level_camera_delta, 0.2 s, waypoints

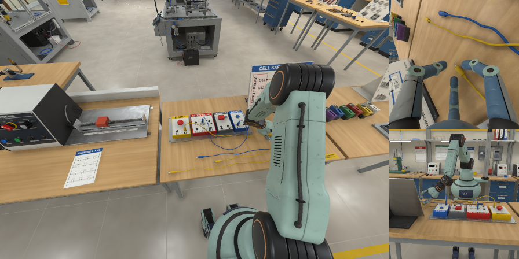R 483 672 455, 74 67 6, -66 75 -6, 34, tips 0 -24 147, 22 13 147, -22 13 147. Base. Camera 715, 0 81 58, 100 0 0

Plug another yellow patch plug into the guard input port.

R502505503500502500491t500503498i496498498m504498498 B500500500
